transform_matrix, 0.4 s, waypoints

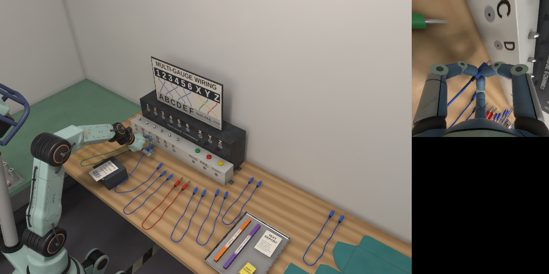R 603 60 50, 62 -12 -77, 40 -80 44, 10, tips 0 -14 132, 10 5 130, -12 7 132. Base. Camera -168 -976 1186, 58 50 -65, 64 -77 -3
matrix: 0.674 0.400 0.622 0.603 0.584 -0.803 -0.116 0.060 0.453 0.441 -0.775 0.050; gripper: 0.010; thumb: 0.000 -0.014 0.132; index: 0.010 0.005 0.130; middle: -0.012 0.007 0.132
base: 0.000 0.000 0.000

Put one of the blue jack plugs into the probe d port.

matrix: 0.659 0.384 0.646 0.619 0.606 -0.780 -0.154 0.072 0.445 0.494 -0.747 0.045; gripper: 0.000; thumb: 0.000 -0.009 0.129; index: 0.008 0.004 0.130; middle: -0.004 -0.001 0.125
